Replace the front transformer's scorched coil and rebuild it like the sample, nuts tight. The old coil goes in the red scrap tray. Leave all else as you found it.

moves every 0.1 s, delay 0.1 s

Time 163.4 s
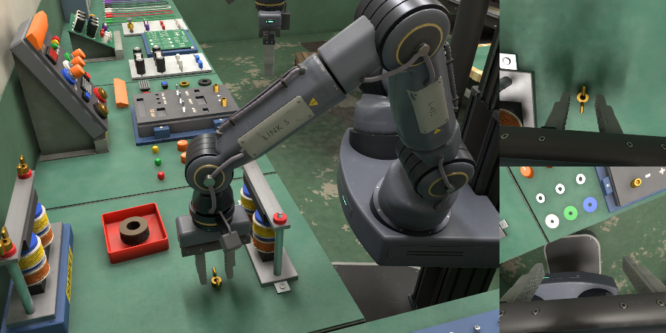C533 R510593504500600500503500600110e575526548 L485646388500600500404500472035e545538392

hold
hold
L501499500500501501465
hold
L501499500500500500500
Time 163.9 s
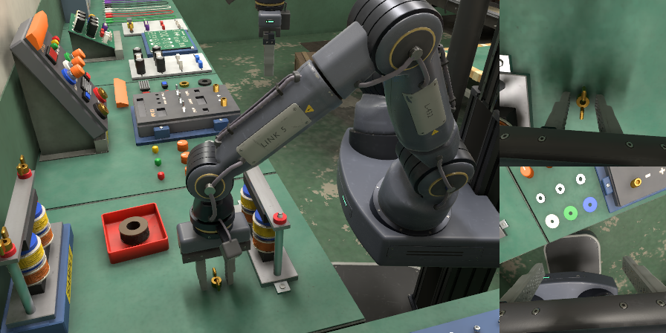C533 R510593504500600500503500600110e575526548 L485648388500600500404500472035e545538392

hold
L500499500
hold
hold
hold
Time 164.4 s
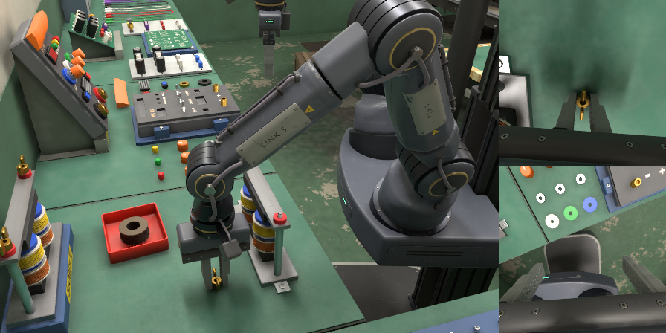C533 R510593504500600500503500600110e575526548 L485648388500600500404500472017e545538392

L501492501
L501484501
L502471501500501500500
L505460501500502500500
L509452501500505500500
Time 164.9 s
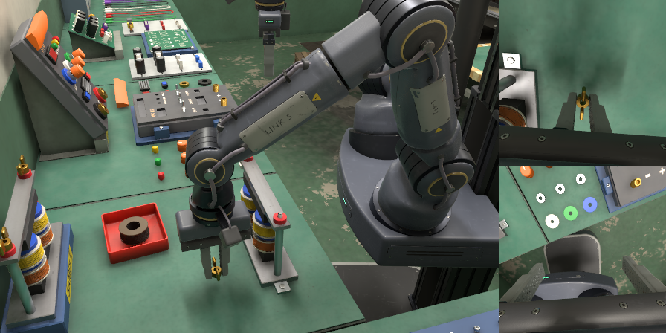C533 R510593504500600500503500600110e575526548 L485637388500600500404500473017e551535393

L514451502500508500500
L521453503500512500500
L528456504500515500500
L535462504500519499500
L540467505500522499500
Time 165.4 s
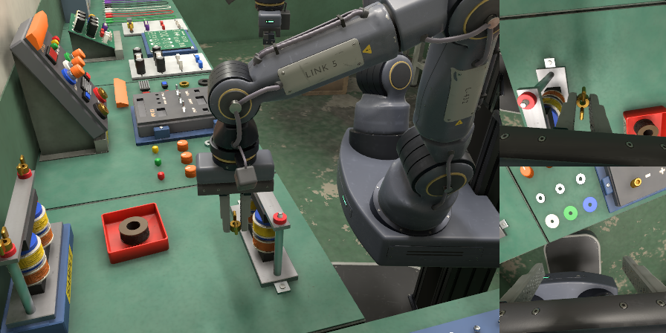C533 R510593504500600500503500600110e575526548 L497613389499600500400499497017e571528394

L538477505500521500500
L532487504500518500500
L521498503500512499500
L512505502500506499500
hold
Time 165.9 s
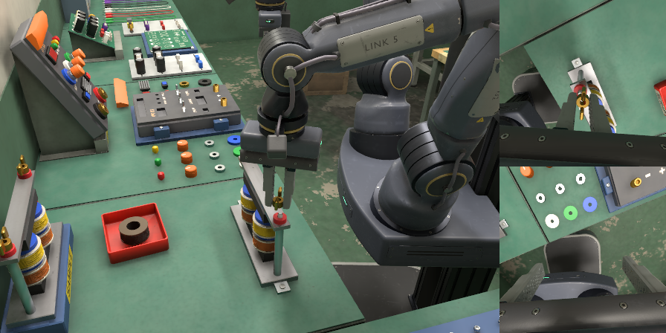C533 R510593504500600500503500600110e575526548 L511608391500600500403500524017e586527395

L502502500
hold
hold
L501502500
L501504500
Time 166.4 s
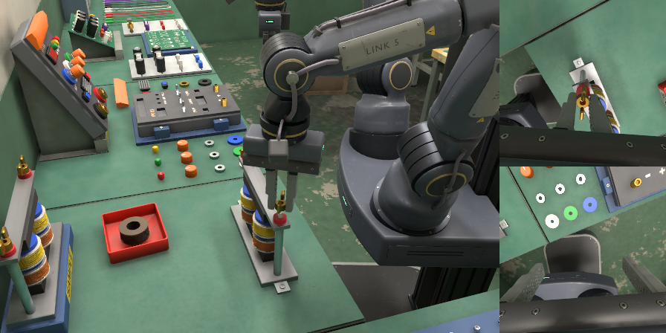C533 R510593504500600500503500600110e575526548 L511609391500600500403500524017e586527395

L501505500
L501504500
L501503500
L500502500500504500500
L501501501500521500500
